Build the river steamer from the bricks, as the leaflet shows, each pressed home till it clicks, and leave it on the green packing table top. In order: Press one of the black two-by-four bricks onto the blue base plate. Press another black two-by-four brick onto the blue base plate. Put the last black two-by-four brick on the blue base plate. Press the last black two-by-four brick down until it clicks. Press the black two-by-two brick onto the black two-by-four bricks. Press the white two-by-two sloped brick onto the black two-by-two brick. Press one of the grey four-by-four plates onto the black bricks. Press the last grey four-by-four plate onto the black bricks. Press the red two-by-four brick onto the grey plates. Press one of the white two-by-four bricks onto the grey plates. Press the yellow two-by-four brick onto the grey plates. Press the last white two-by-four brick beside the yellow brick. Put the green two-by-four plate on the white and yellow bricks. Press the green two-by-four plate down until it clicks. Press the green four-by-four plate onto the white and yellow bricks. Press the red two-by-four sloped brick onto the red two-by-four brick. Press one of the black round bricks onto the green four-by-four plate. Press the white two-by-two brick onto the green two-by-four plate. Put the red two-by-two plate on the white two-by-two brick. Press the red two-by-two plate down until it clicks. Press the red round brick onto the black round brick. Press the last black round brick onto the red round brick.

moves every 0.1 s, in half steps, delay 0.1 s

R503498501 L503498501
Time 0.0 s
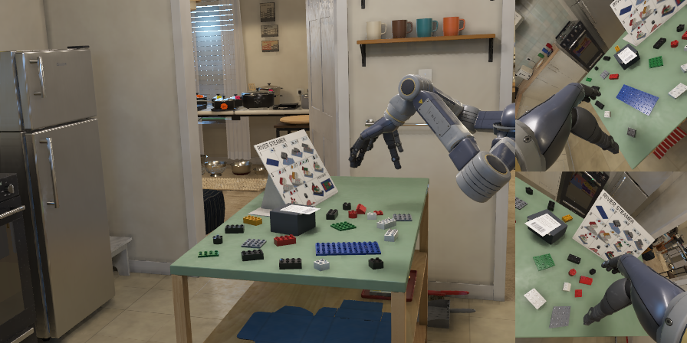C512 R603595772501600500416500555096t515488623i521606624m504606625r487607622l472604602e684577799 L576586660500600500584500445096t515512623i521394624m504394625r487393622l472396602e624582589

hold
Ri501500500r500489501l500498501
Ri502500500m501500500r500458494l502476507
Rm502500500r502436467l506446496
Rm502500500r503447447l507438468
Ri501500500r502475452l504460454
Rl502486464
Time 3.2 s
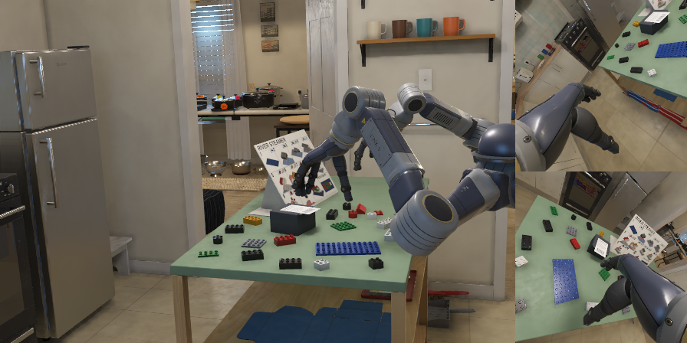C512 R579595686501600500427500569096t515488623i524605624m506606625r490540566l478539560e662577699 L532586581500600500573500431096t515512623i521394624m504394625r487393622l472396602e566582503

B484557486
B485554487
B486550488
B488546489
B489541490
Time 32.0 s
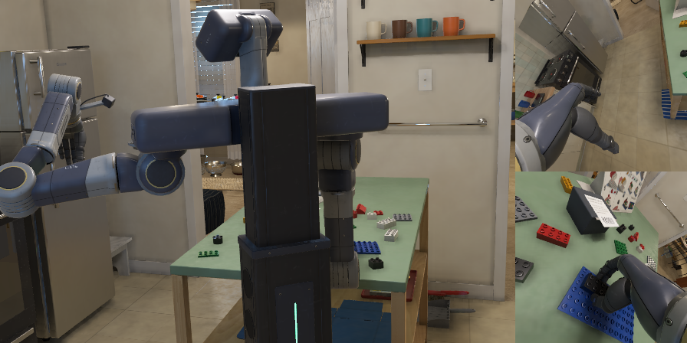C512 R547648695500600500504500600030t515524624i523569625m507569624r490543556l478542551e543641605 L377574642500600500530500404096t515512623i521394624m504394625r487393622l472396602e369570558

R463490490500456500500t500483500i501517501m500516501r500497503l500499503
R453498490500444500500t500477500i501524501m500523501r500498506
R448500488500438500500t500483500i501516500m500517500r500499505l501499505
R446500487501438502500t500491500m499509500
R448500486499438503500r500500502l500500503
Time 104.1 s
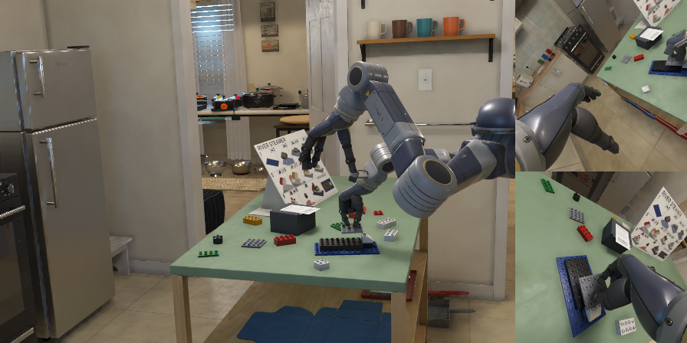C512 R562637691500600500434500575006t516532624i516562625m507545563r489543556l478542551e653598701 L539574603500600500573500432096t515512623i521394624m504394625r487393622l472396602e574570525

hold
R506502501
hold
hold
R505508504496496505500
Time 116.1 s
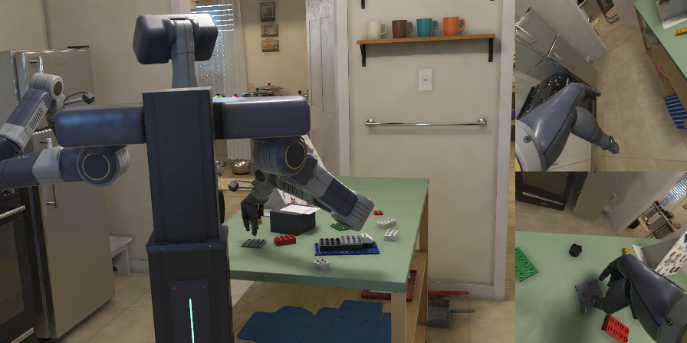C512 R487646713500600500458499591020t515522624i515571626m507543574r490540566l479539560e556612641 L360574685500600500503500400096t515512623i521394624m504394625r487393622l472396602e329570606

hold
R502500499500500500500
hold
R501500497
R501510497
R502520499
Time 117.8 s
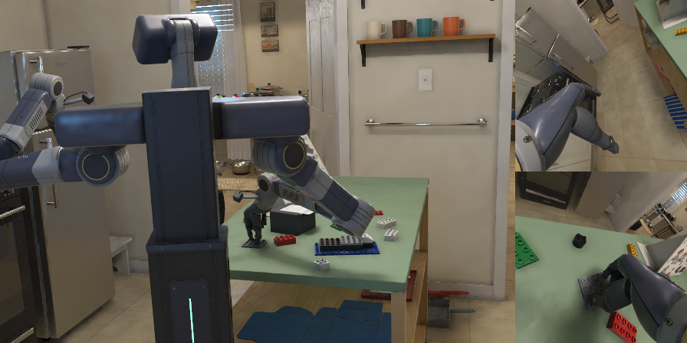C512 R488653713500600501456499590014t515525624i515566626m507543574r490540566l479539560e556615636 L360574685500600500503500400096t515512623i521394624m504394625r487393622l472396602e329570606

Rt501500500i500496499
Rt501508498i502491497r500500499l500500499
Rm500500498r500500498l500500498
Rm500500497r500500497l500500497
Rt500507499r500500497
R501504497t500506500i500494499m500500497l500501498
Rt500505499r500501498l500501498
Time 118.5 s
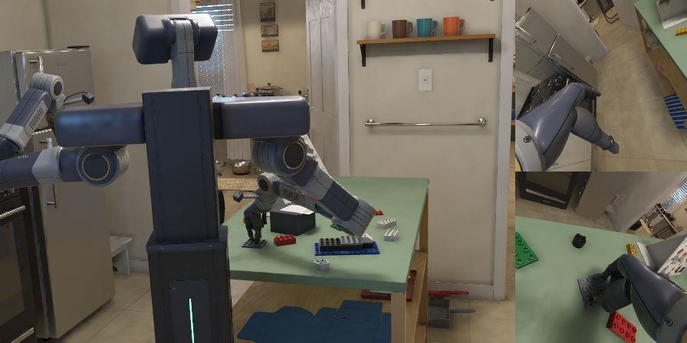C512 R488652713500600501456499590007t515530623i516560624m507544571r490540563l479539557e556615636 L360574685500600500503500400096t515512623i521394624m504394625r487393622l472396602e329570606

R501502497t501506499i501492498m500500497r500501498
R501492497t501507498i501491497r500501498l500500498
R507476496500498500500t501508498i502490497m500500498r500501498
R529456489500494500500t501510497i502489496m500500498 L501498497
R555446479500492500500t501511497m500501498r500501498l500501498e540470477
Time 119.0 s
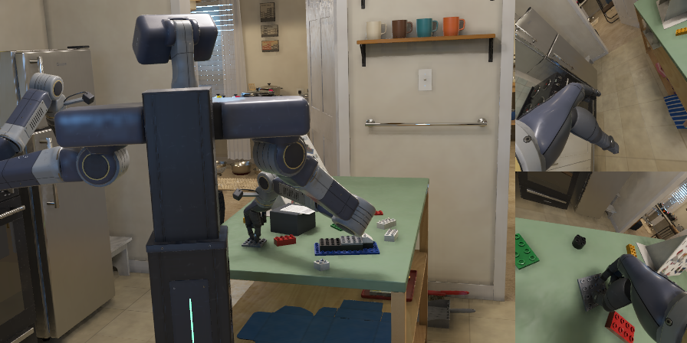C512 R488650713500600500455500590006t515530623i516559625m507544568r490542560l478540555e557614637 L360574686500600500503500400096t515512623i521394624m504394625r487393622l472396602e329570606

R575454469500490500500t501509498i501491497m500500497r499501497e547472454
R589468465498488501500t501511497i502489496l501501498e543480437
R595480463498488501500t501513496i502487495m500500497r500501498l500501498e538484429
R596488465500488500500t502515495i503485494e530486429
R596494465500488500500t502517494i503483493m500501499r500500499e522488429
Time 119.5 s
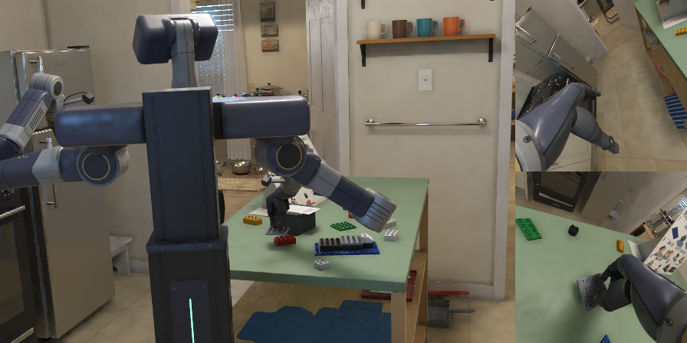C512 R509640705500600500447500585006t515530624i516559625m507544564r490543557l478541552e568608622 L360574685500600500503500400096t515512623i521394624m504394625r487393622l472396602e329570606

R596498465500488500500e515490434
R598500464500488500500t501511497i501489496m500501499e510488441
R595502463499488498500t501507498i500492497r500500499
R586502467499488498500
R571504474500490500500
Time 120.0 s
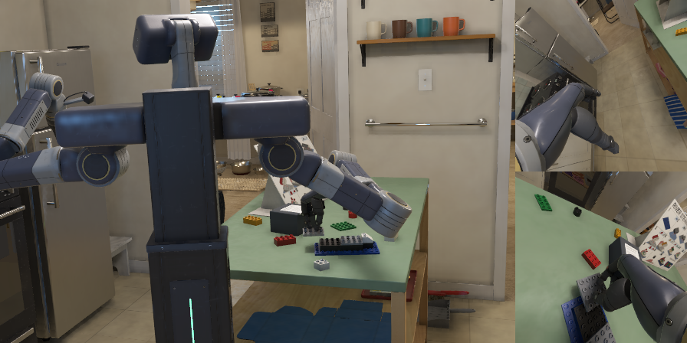C512 R536639695500600501437500578007t515530623i517559625m507545562r490543556l478542551e572606604 L360574685500600500503500400096t515512623i521394624m504394625r487393622l472396602e329570606

R543508485t501506499i501494498
R513512494
R499510498
hold
hold
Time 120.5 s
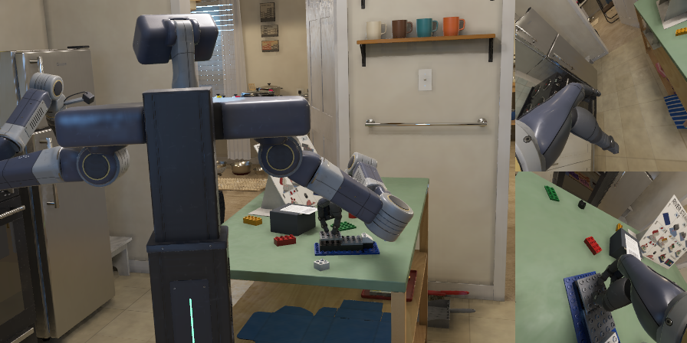C512 R546641692500600501434499575007t515530624i516559625m507545562r490543556l478542551e571606599 L360574686500600500503500400096t515512623i521394624m504394625r487393622l472396602e329570606

R501498497
R502500499
R499508503497504499500
R496516505496508500500
R499514503
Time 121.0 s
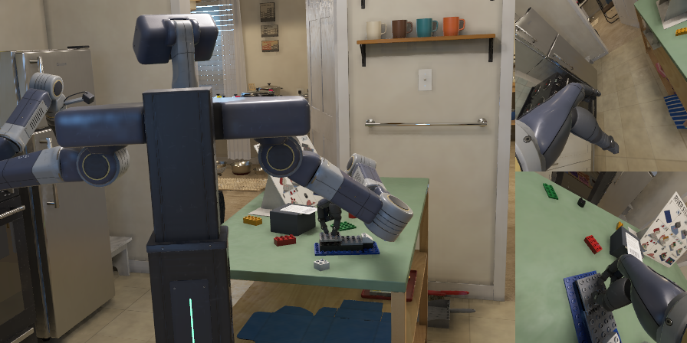C512 R546643693500600499436501576007t515530624i516559625m507545562r490543556l478542551e571606600 L360574685500600500503500400096t515512623i521394624m504394625r487393622l472396602e329570606

R503508501500502500500
R503504498
R501504497
R501504497
Rt501507498
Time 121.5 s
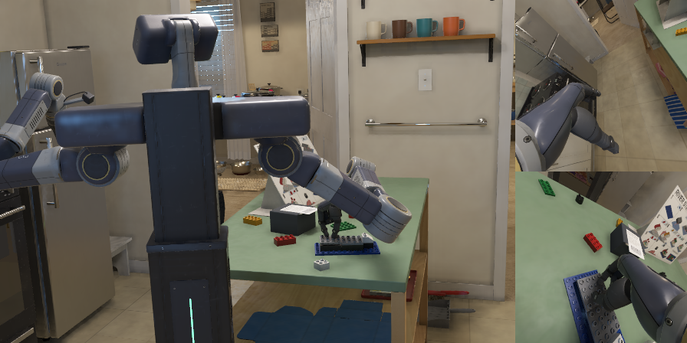C512 R546645693500600499437501578007t515530624i516559625m507545562r490543556l478542551e571607600 L360574685500600500503500400096t515512623i521394624m504394625r487393622l472396602e329570606

Rt501509497i501491497
Rt501511497i501489496
Rt501514496i502486495
R502512499t502517495i503484494e502498499
R504520500t502518494i503484493
R503530498
R502538496i502484493
R503548498
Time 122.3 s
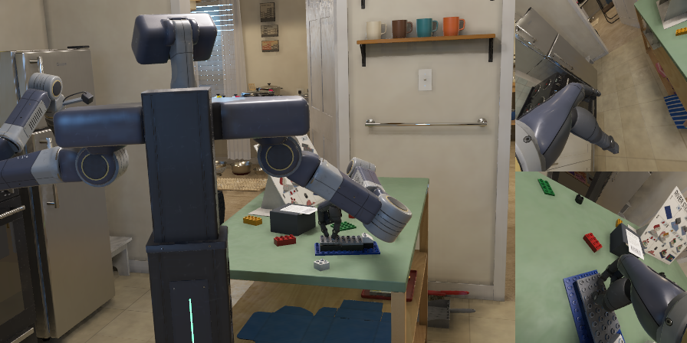C512 R546645693500600500437500578008t515529624i517558624m507545562r490543556l478542551e571607600 L359574685500600500503500400096t515512623i521394624m504394625r487393622l472396602e329570606

R503556498
hold
R505552497
hold
hold
R506526498t502516496i502487495m499499501r500500501
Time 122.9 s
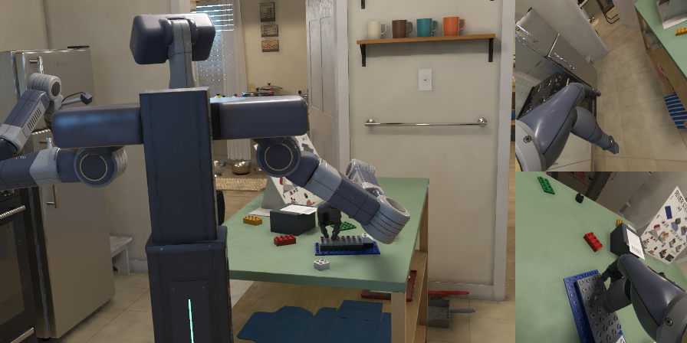C512 R546646693500600500437500578008t515529623i516558624m507545562r490543556l478542551e570608600 L359574684500600500503500400096t515512623i521394624m504394625r487393622l472396602e329570606

R506504498t501508499i500497499m499500504r500499504l500499501
R503498498t501497501i500508501m500499506r500498509l501499504
R503498498t500494501i499512501m500499507r500499506l501498505
R500492496501500502500t500492501i499514502r500499503
R498484497t500491501i499509501r500500502
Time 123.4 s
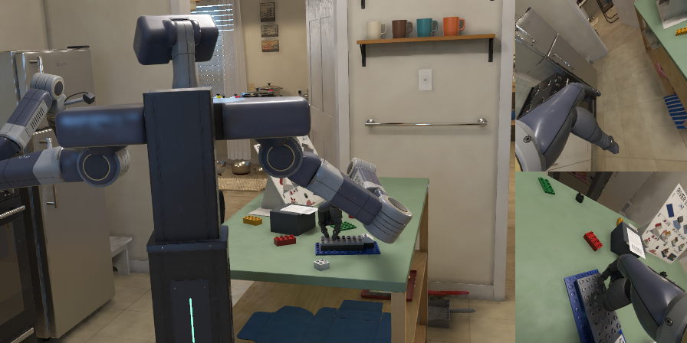C512 R547646693500600498437501578010t515529624i516563624m507544568r490541563l478540554e571608600 L360574686500600500502500400096t515512623i521394624m504394625r487393622l472396602e329570606

R492482503t500497500m500500502l500500502
R487484506i500499500m500500502r500500502
R492490503t500501500m500500502l500500502
Rt500501500m500500502r500499501l500500502e506492501
Rm500500502
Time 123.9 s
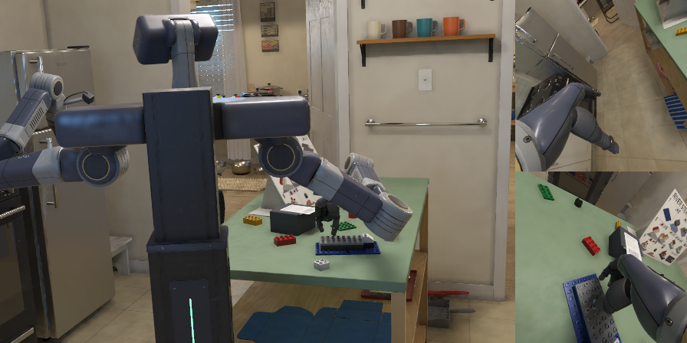C512 R545642694499600498437501578020t515522624i515572626m506544572r490541565l478540558e571606601 L360574686500600500503500400096t515512623i521394624m504394625r487393622l472396602e329570606

Rm500500502
hold
R500500500t500497501i500505501m499500505
Rt500486502i500514502m499505523
Rt500474501i503526501m498528544
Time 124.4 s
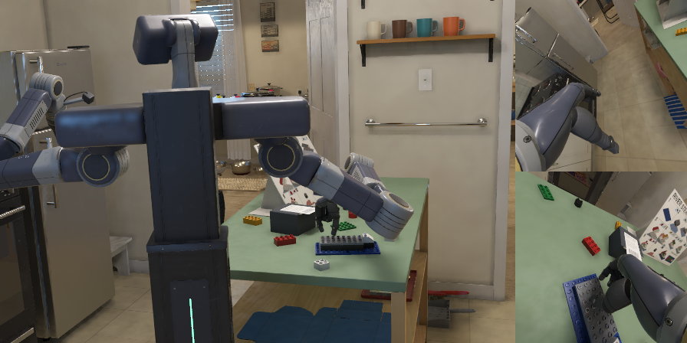C512 R545642694499600498437501578022t515521625i515574626m506543576r490540566l478540559e572606601 L360574686500600500503500400096t515512623i521394624m504394625r487393622l472396602e329570606

Rt500470498i506526498m498552545l501499501
Rt500478496i506521496m499550529
Ri506510497m503539508
Rm503519500
Rm502510499
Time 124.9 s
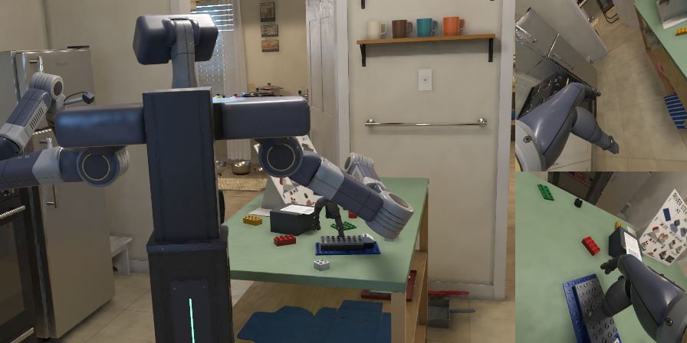C512 R545642694499600498437501578096t515489623i522601626m505600626r490540566l479539560e572606601 L360574686500600500503500400096t515512623i521394624m504394625r487393622l472396602e329570606

Rt500499500
hold
hold
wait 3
R487498506500486500500t500511502i500497500m500494500
R471498514500468500500i500492500m500488500
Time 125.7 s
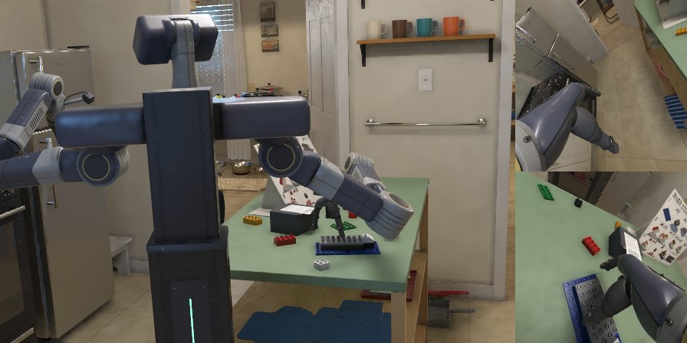C512 R544642694499600498436501577096t515488623i523601626m506606625r490540566l479539560e572606601 L360574685500600500503500400096t515512623i521394624m504394625r487393622l472396602e329570606

R456500523502454499500m500488500
R447502529502444499500t500505500m500495500
R444502531500440500500t500503500i501501499m500497500
R444502531501440502500m500498500l500500499e493476590
R441502530503440501500t500509501i500497500m500493500r500500498l500501498e485476592
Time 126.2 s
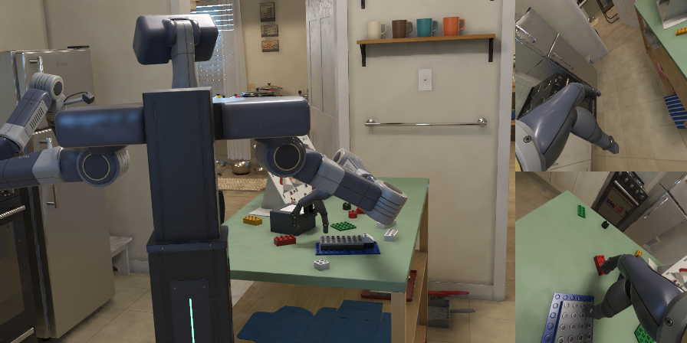C512 R531642702500600499407501537079t515500625i524594626m506594625r490540566l479539560e573602619 L360574686500600500503500400096t515512623i521394624m504394625r487393622l472396602e329570606

R443504529502442499500t500503500i500499500m500499500r500501500l500500499e476478593
R443506529500442500500t500499500m500501500r500500501l500500501e466480595
R447508529501442502500e458480591
R457512522503452501500l500500501
R471512514503466501500
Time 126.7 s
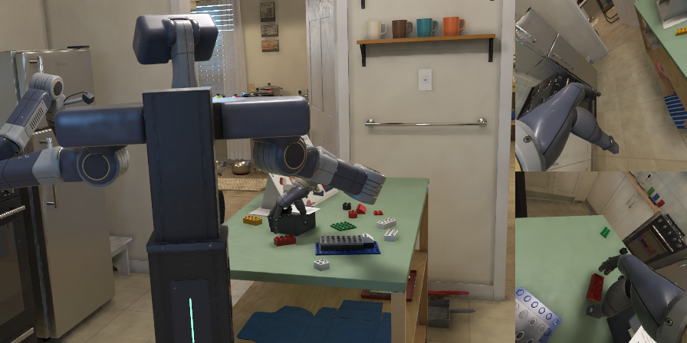C512 R515644711500600500402500481076t515501625i524593626m506593625r490540566l479539560e565596645 L359574686500600500503500400096t515512623i521394624m504394625r487393622l472396602e329570606

R487506506500484500500
R498500501500496500500
hold
hold
R501514497t500502499i500497499m500497500
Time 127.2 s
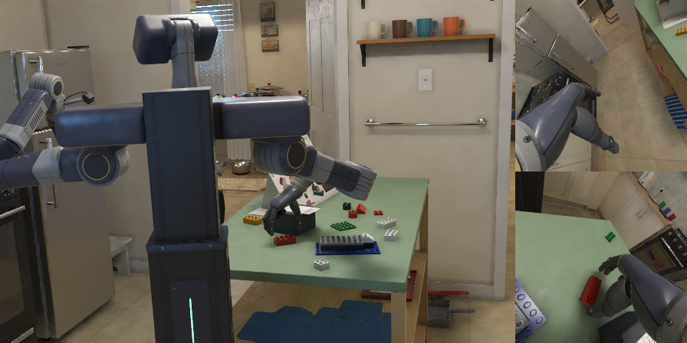C512 R512646712500600500405500470077t515501625i524593626m506593625r490540566l479539560e561595652 L360574685500600500503500400096t515512623i521394624m504394625r487393622l472396602e329570606

R499528498t500504500i500499500r500500499l500500499
R499530498500498500500t501518500i499492500m500490499r500500498l500500498
R499524498t500505500i500494500m500495500r500501500l501500500
R501514497t500503500i500496500m500495501r500500501
Rt500502500m500498501r500500501l500500501
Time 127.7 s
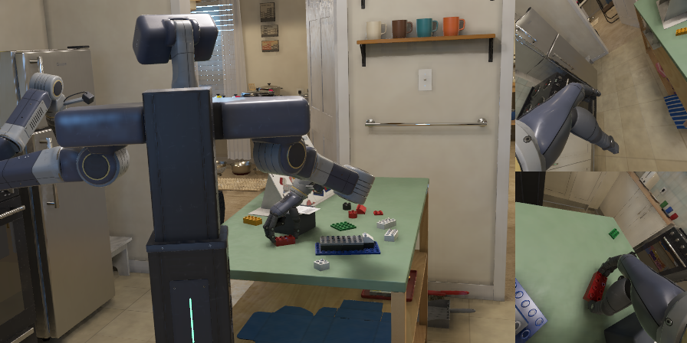C512 R512652712500600500405500469062t515510625i523586625m506587625r490540565l479539559e559598651 L359574686500600500503500400096t515512623i521394624m504394625r487393622l472396602e329570606

Rt501521498i500493500m500491499r500500498l500500498
Rt502536492i499484499m499484496r500500497
Rt503541489i499480498m499480495r500500497l501500497
Rr500500497l501501497
Rt503540488i498476497m500476494r500500497
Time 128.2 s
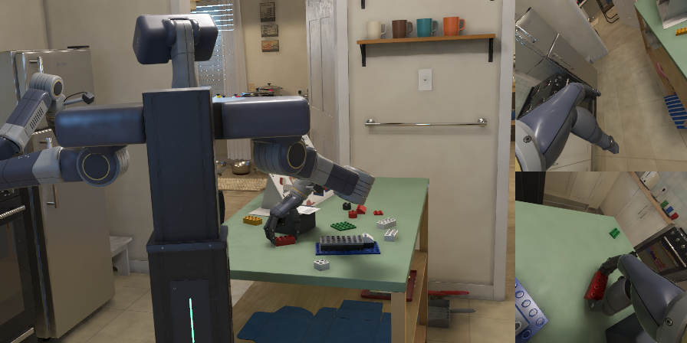C512 R512652712500600500405500469057t516513625i524586625m506586625r490540563l479539557e559598651 L360574686500600500503500400096t515512623i521394624m504394625r487393622l472396602e329570606

Rr500500497l500500498
Rr500500497l500500498
hold
Rt503541488i499478497m499477494r500501497l500501498
R500498500
R500486500
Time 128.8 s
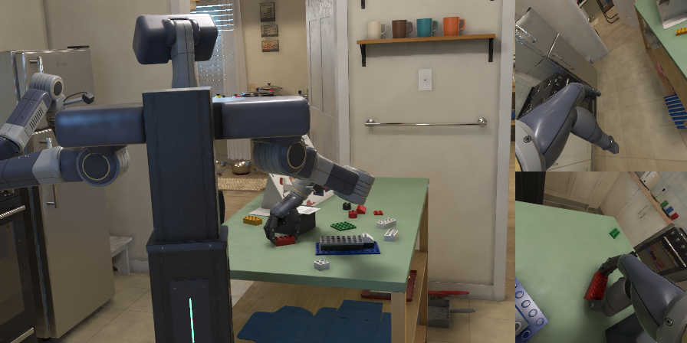C512 R512652712500600500405500469057t516513625i524585626m506585625r491540558l479540553e559598651 L359574686500600500503500400096t515512623i521394624m504394625r487393622l472396602e329570606

R501472497500504500500r499501498l500501498e509486499
R509470492500522500500e524492478
R518472487500542500500e534506452
R526476481500552500500r500502499e536514437
R529480479500556500500e533516429
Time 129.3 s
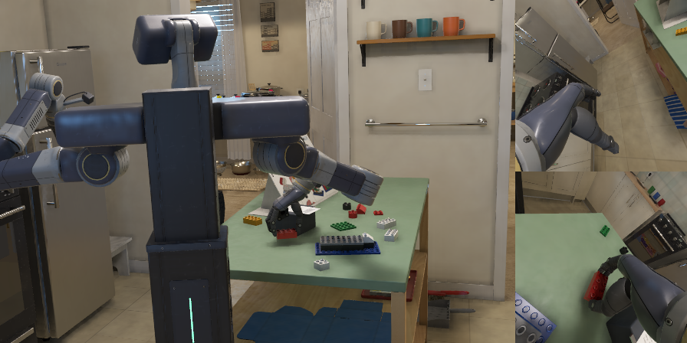C512 R515646710500600500400500491057t516513625i524585626m506585625r490542556l478541551e564597646 L359574686500600500503500400096t515512623i521394624m504394625r487393622l472396602e329570606

R529484479501558502500e529518427
R531488478501558502500e524516426
R533490477500558500500
R533492477498558501500
R533492477500556500500
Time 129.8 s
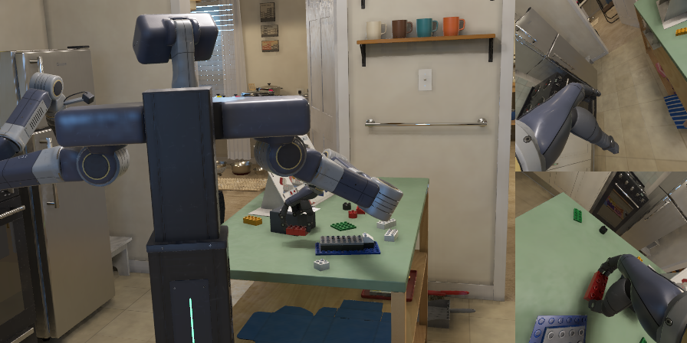C512 R523642705500600500411500546057t516513625i524585625m506585625r490543556l478541551e572602625 L360574686500600500503500400096t515512623i521394624m504394625r487393622l472396602e329570606

R533492477500556500500
R533494477500558500500e502510440
R531496478500558500500e500508443
R533496477500556500500
R532496475498556501500
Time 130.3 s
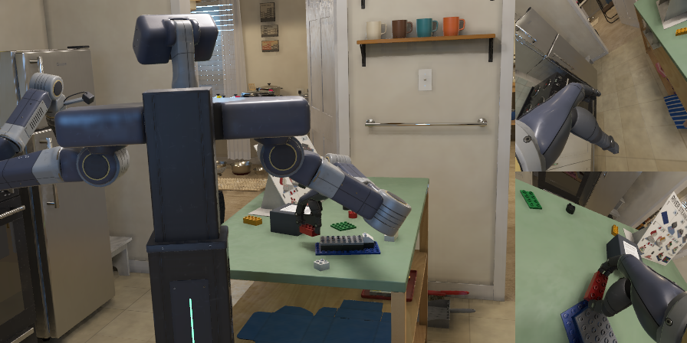C512 R533641699500600500449500586057t516513625i524585625m506585625r490543556l478541551e572606607 L360574685500600500503500400096t515512623i521394624m504394625r487393622l472396602e329570606

R533496477498558501500
R533498477500558500500
R529500479500552500500
R523500483500542500500
R512506490499524498500
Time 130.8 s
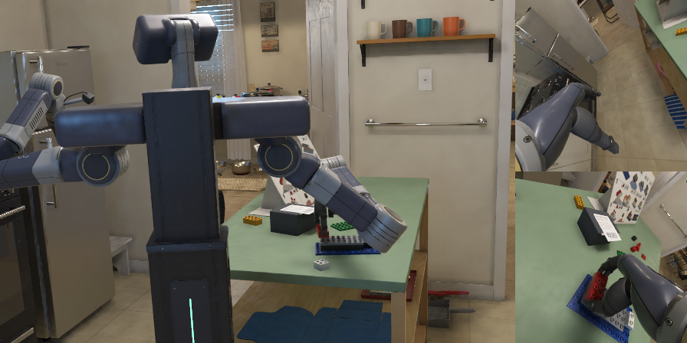C512 R541640693500600500499500600057t516513625i524585625m506585625r490543556l478541551e567612596 L360574685500600500503500400096t515512623i521394624m504394625r487393622l472396602e329570606

R504512495
hold
hold
hold
R503502498
R505506497
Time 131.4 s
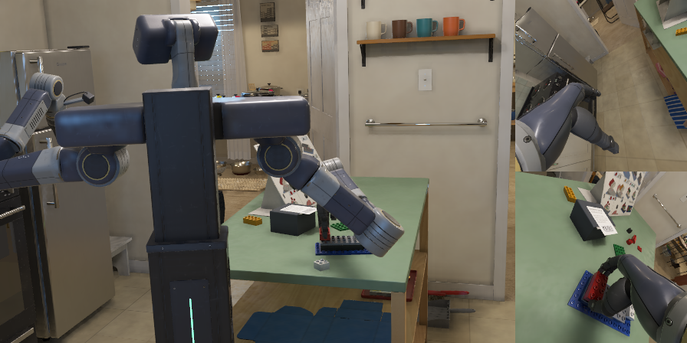C512 R542642692500600500506500600057t516513625i524585625m506585625r490543556l478541551e565614595 L360574686500600500503500400096t515512623i521394624m504394625r487393622l472396602e329570606

R503508498501500502500
R502508499
R501504497e503496498
hold
hold
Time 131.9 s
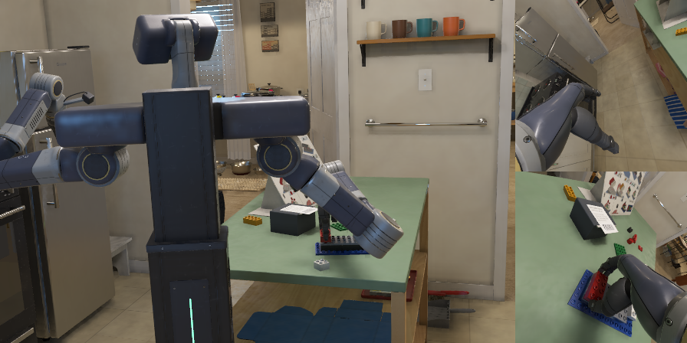C512 R543644692500600500506500600057t516513625i524585625m506585625r490543556l478541551e565614594 L359574685500600500503500400096t515512623i521394624m504394625r487393622l472396602e329570606

R502508499
R502514499
R502520496
R503526498
R503530498
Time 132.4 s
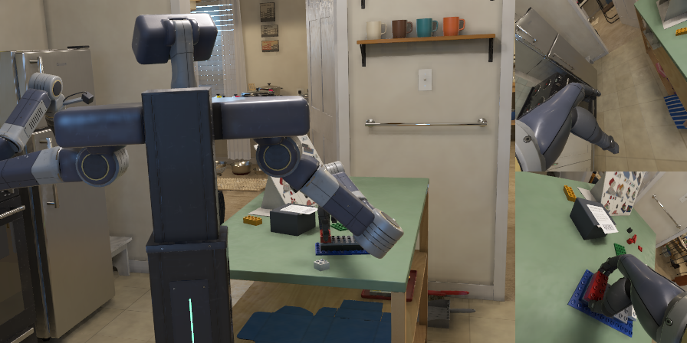C512 R543644692500600501506499600057t515512624i524584625m506584625r490543556l478541551e564614593 L359574685500600500503500400096t515512623i521394624m504394625r487393622l472396602e329570606

R503532498
R503532498
R502530496
hold
hold
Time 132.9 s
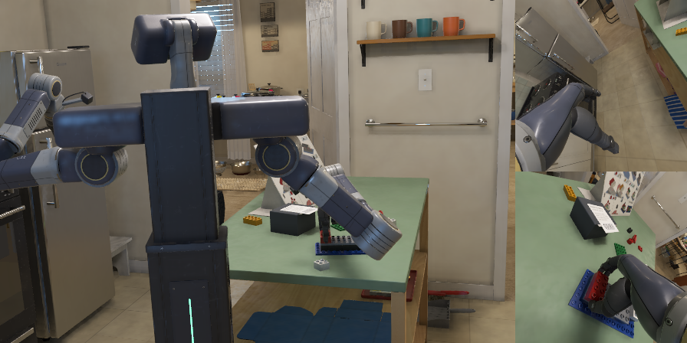C512 R543645692500600502506498600057t515512624i524584625m506584624r490543556l478541551e563615593 L359574685500600500503500400096t515512623i521394624m504394625r487393622l472396602e329570606

R502514496t501522497i499489500m500489499
R502502496t500501500i500500501m500499500
R503500498t500498500i500501500m500501500
Rt500497500i500502500m500502500
Rt500497500i500503500m500503500
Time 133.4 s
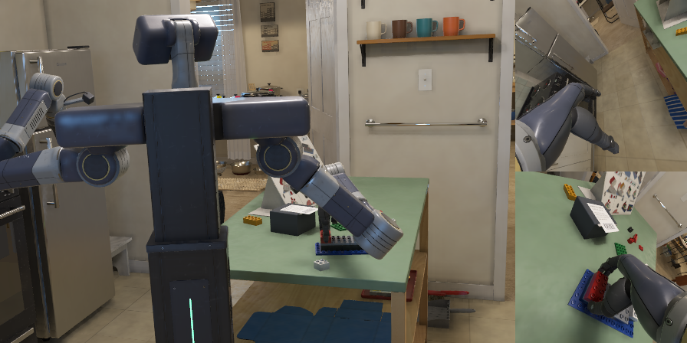C512 R543645692500600500506500600061t516509624i524586626m506585625r490543556l478541551e564615593 L360574686500600500503500400096t515512623i521394624m504394625r487393622l472396602e329570606

R500494496i500503500m500503500
R499476498t500489499i500510499m500510500r500498504l500500503
R504460502500502500500t500491500i500507500l500499503
R527464523500512500500t500494500i500503500m500506501r500498507l501498506
R549476544500520500500m500499500r500500504l500499504
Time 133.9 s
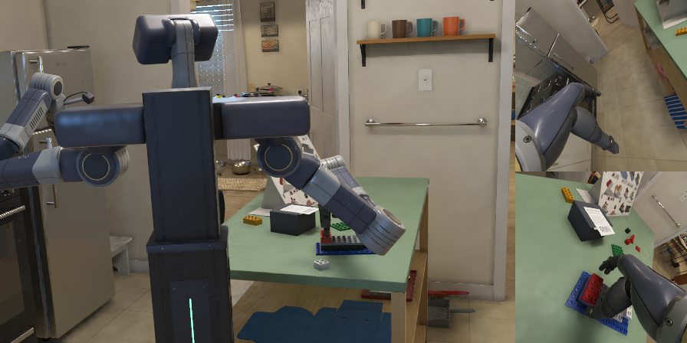C512 R544639693500600500508500600081t515499624i524595625m506596625r490541559l478541553e566613595 L360574685500600500503500400096t515512623i521394624m504394625r487393622l472396602e329570606

R564490556500526500500t500501500r500500503l500500503e522478553
R570496562500528500500r500500502l500500502
R571498564500528500500t500501500m500499500r500500502
R570502562502528499500r500500502
R570504562502528499500r500500502l500500501
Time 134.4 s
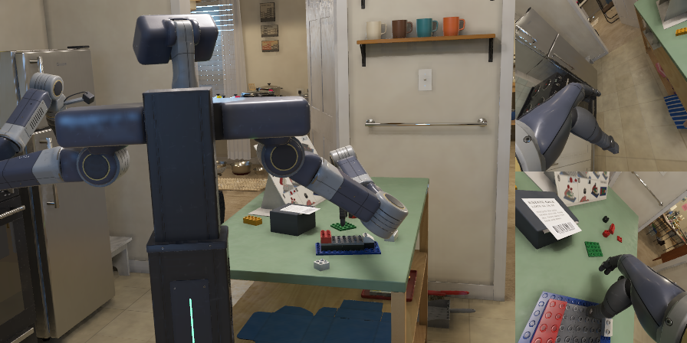C512 R562637710499600499533501595078t515500624i524593625m506593625r490541564l478540558e571608610 L360574686500600500503500400096t515512623i521394624m504394625r487393622l472396602e329570606

R570506562502528499500e506476558
R570508562502528499500r500499501e503474560
R573510563502528499500l501500501e497476563
R572512561501528497500e492474566
R570512562501530497500l501499501e486472571
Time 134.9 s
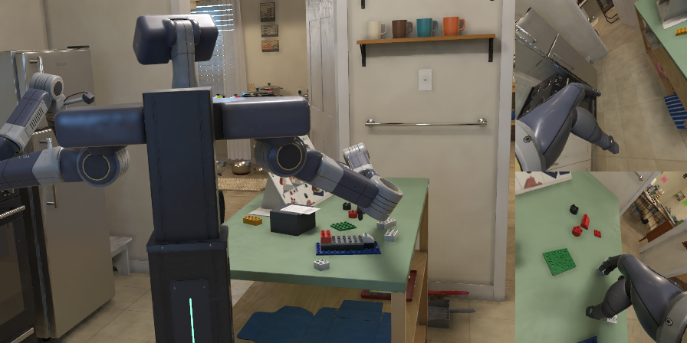C512 R582640728499600499557501582078t515500624i524593625m506593625r490540566l479540559e571601627 L360574686500600500503500400096t515512623i521394624m504394625r487393622l472396602e329570606

R570516562502530499500e479472575
R568520559502528499500e473470577
R555520546502522496500e472474568
R536518531502516496500
R520510513
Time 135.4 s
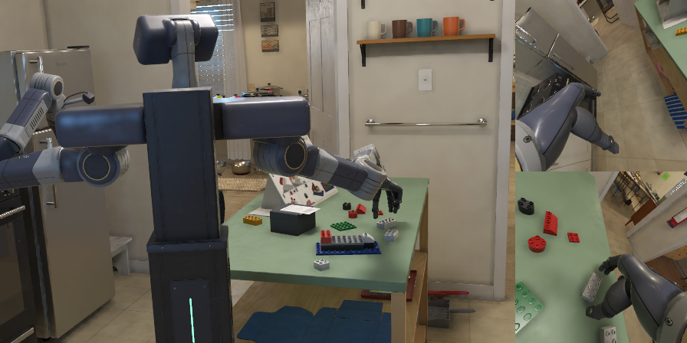C512 R598645744499600500575501566078t515500624i524593625m506593625r490540566l479539560e565593647 L360574686500600500503500400096t515512623i521394624m504394625r487393622l472396602e329570606

hold
hold
R501500497
hold
R499502498t500504500i500496500m500496500
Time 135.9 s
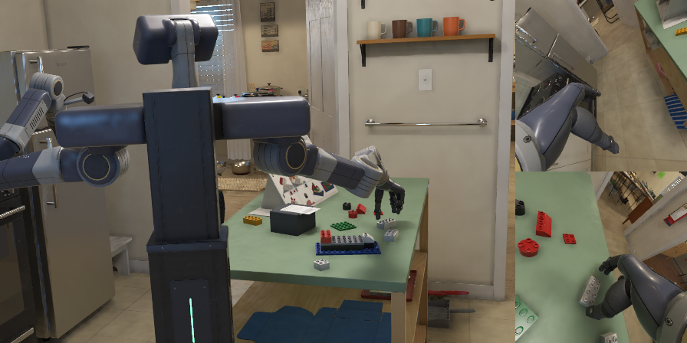C512 R600646745500600500576500565078t515500624i524593625m506593625r490540566l479539560e564592650 L360574685500600500503500400096t515512623i521394624m504394625r487393622l472396602e329570606

R498514497t500508500i500497500l500500499
R500526496t500504500l500501500
R500528496t499505500i500495500m500495500
R498524497t499505500m500495500
R499512498i500495500m500495500
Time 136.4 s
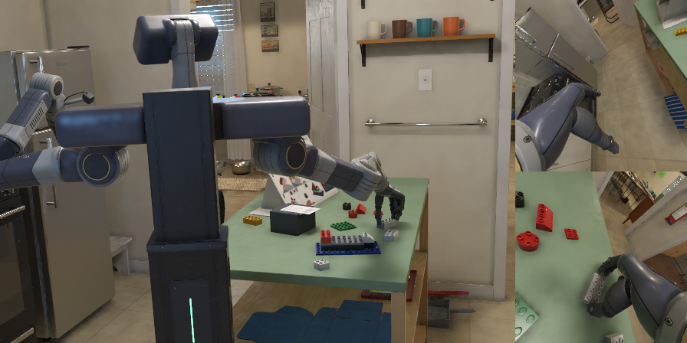C512 R600651745500600500576500565066t515506624i524588625m506588625r490540566l479540560e563594650 L360574686500600500503500400096t515512623i521394624m504394625r487393622l472396602e329570606

Rt500505500i500495500m500495500l500499500
Rt500499500i500495500m500500501
Rt501506500i500497500m500497500
R501498497t502523497i499491499m500490498r500501498l500500498
R499486498t503539492i498484498m499482496r500500497l501500497
R497470495500498500500t503543489i498480497m499480495
